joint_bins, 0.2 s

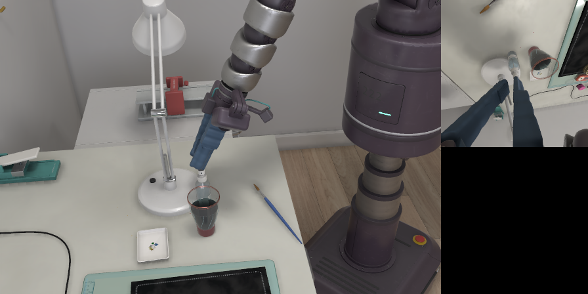R joints 22 16 -11 27 18 0 24, 600 -211 137, 34 -27 -90, 68 73 4, 14. Torso joints 265. Camera 1233 451 863, -59 -54 -60, -66 75 -4

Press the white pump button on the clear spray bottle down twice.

128 128 128 128 128 128 128 31 128
